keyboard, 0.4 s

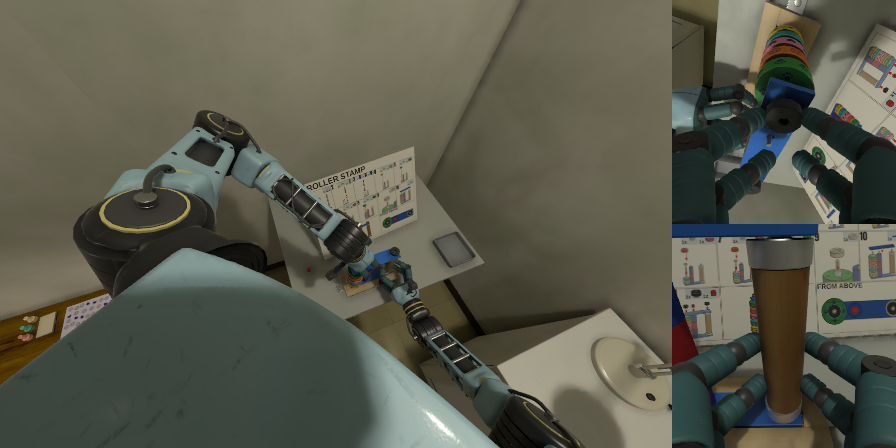R 178 716 280, -34 14 93, 94 0 35, 25, tips 19 -22 130, 19 20 130, -19 19 129, -19 -20 130. L 73 601 252, 25 95 21, -64 0 77, 23, tips 19 19 131, 19 -20 131, -19 -14 129, -19 14 129. Base. Head 39 58. Camera 787, 0 85 53, 100 0 0

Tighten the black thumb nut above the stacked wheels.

R> x15 L> d1 s13 e49 x16 thumb 0 -6 -2 index 0 10 -4 middle 0 9 -4 ring 0 -11 -4
